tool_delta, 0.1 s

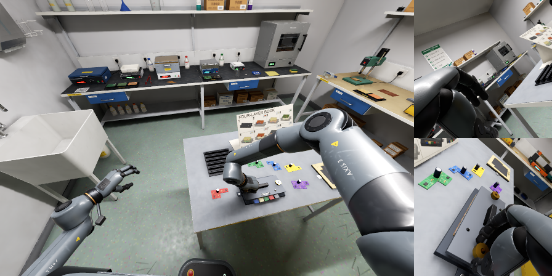R 205 694 328, 0 100 1, 99 0 12, 22, tips 17 27 124, 25 66 125, 6 65 124, -13 40 67. L -342 579 323, 30 77 57, -35 64 -68, 46, tips 17 -15 123, 26 -78 125, 6 -78 125, -13 -40 67. Base. Head 3 45. Camera 751, 0 70 71, 100 0 0

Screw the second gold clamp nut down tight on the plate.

R501499499500500500483t502518494i500495498m500495497r500500497 L500500500500500500501t500500500i500500500m500500500r500499500 B500500500 E499500
